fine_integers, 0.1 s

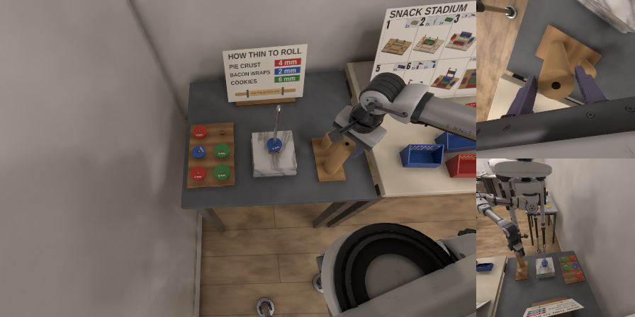R 516 -224 178, 0 0 -100, 92 38 0, 57. Camera 306 130 809, 42 -8 -90, -35 -93 -8
51601,-22416,17757,-17459,-26075,53,5719

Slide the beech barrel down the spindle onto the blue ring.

51617,-22399,15979,-17470,-26090,46,5719
